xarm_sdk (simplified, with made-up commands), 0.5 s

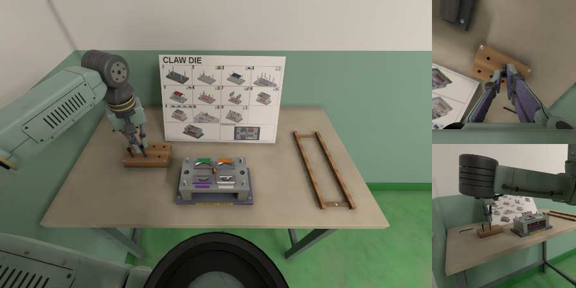R 624 239 98, 0 1 -100, -43 90 1, 10. Base. Head 0 49. Camera 234 0 545, 66 0 -76, 0 -100 0
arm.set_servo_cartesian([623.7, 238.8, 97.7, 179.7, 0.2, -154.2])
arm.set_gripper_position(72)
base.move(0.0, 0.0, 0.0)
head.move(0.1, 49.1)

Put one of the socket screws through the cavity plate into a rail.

arm.set_servo_cartesian([620.8, 229.0, 158.8, 179.7, 0.2, -150.2])
arm.set_gripper_position(49)
